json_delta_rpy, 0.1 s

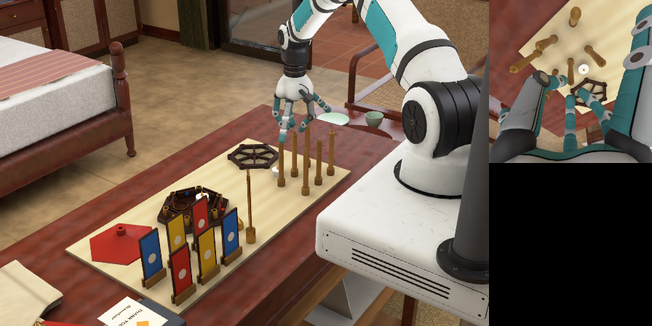R 587 -383 169, 0 0 -100, 100 1 0, 26, tips 0 -21 147, 113 -37 129, 12 17 147, -13 17 146, -113 -37 129. Base. Camera -240 844 875, 56 -67 -49, -78 -62 -4

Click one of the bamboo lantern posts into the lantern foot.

{"arm": {"position": {"x": -0.1, "y": 0.2, "z": -11.6}}}
